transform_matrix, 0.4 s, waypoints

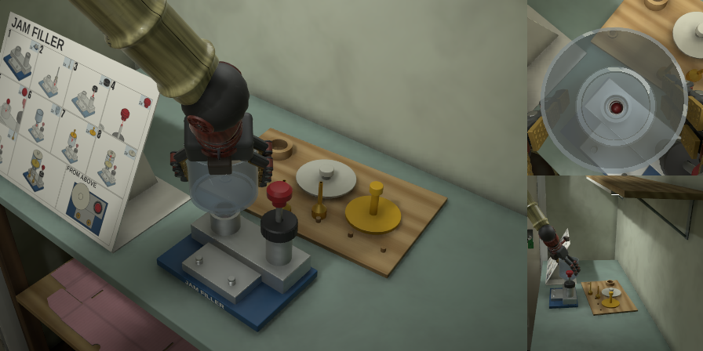R 694 50 157, 28 47 -84, 86 -52 0, 109. Camera 282 -686 810, 44 66 -62, 83 -55 0
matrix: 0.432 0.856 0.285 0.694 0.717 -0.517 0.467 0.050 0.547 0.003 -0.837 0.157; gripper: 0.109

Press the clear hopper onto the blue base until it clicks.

matrix: 0.427 0.860 0.279 0.693 0.726 -0.510 0.462 0.049 0.539 0.006 -0.842 0.158; gripper: 0.128
